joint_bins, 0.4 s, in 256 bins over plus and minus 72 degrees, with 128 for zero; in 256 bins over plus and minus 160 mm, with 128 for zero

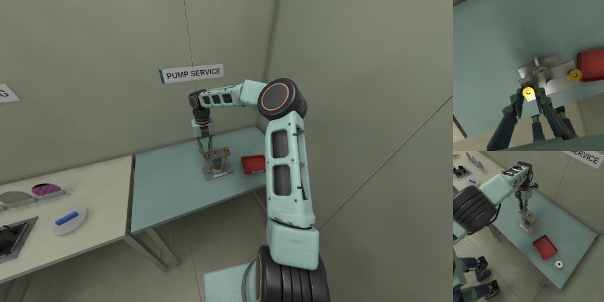R joints 20 50 54 79 -41 71 -148, 595 114 169, 0 0 -100, 9 -100 0, 26. Torso joints 397. Base. Camera 2 120 691, 74 -14 -66, -19 -98 0

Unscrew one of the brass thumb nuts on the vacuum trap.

124 124 119 128 135 125 175 76 128 128 128 128
